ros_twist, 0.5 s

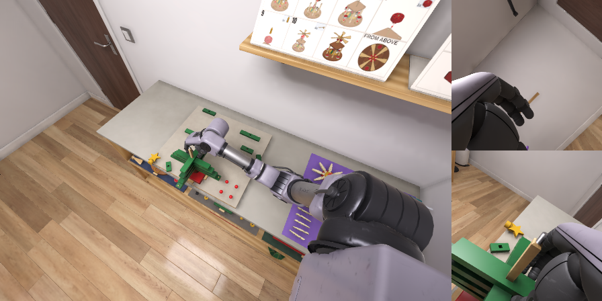R 539 -367 175, 1 14 -99, 100 5 2, 27, tips 15 25 124, 22 68 125, 5 67 125, -12 43 56, -28 40 51. L 478 295 345, 69 8 -72, -73 12 -67, 42, tips 15 -18 124, 23 -76 125, 5 -75 125, -13 -76 122, -34 -76 109. Base. Head -60 58. Camera 194 -60 894, 27 -46 -84, -87 -50 0

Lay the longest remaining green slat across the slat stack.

right_twist: {linear: {x: 0.000, y: -0.008, z: 0.016}, angular: {x: 0.00, y: 0.00, z: 0.00}}
right_gripper: {position: 0.034}
right_thumb: {thumb_x: 0.000, thumb_y: 0.000, thumb_z: 0.000}
right_index: {index_x: 0.001, index_y: 0.003, index_z: 0.000}
right_middle: {middle_x: 0.000, middle_y: 0.001, middle_z: 0.000}
right_ring: {ring_x: 0.000, ring_y: -0.004, ring_z: 0.017}
right_little: {little_x: 0.001, little_y: -0.005, little_z: 0.014}
left_twist: {linear: {x: 0.000, y: 0.000, z: 0.000}, angular: {x: 0.00, y: 0.00, z: 0.00}}
left_gripper: {position: 0.042}
left_thumb: {thumb_x: 0.000, thumb_y: 0.000, thumb_z: 0.000}
left_index: {index_x: 0.000, index_y: 0.000, index_z: 0.000}
left_middle: {middle_x: 0.000, middle_y: 0.000, middle_z: 0.000}
left_ring: {ring_x: 0.000, ring_y: 0.000, ring_z: 0.000}
left_little: {little_x: 0.000, little_y: 0.000, little_z: 0.000}
cmd_vel: {linear: {x: 0.000, y: 0.000}, angular: {z: 0.000}}
head: {pan: 0.00, tilt: 0.00}
